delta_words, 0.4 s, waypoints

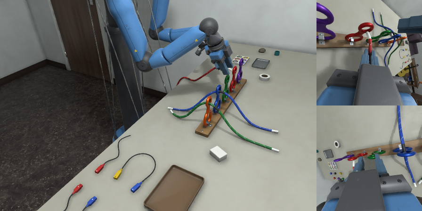R 282 492 985, 45 89 10, -52 35 -78, 35. L 279 550 1133, 15 56 -81, -69 -53 -50, 8. Base. Camera 1442, -4 56 83, 100 6 0

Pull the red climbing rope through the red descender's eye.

R right 55 down 14 away 46 tipaway 8 ccw 2 tipleft 4 close 3 L right 20 down 2 near 9 tipaway 0 close 8 B500500500
